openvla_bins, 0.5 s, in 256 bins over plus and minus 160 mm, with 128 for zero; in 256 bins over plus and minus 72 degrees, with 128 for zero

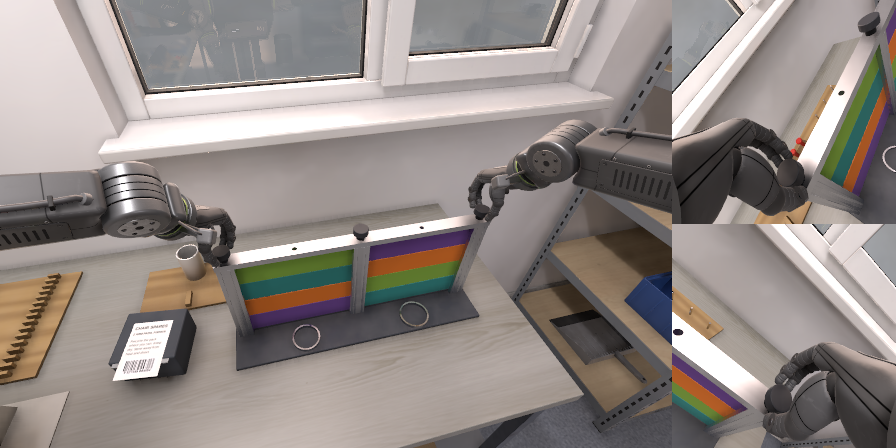R 289 -29 643, 1 76 65, -20 -64 74, 31, tips 12 17 104, 20 61 105, 5 61 105, -8 34 49, -18 34 44. L -198 47 557, -1 76 65, -23 63 -74, 31, tips 15 -18 105, 19 -61 105, 5 -61 105, -9 -35 48, -19 -35 44. Base. Head -1 41. Camera 665, 0 -75 -66

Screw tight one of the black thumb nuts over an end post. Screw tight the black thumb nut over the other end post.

128 128 128 128 62 70 99 129 128 128 128 129 128 128 128 128 127 128 131 129 127 131 129 128 129 128 62 68 101 127 129 128 128 128 128 128 128 129 127 127 131 128 128 130 128 128 128 128 128
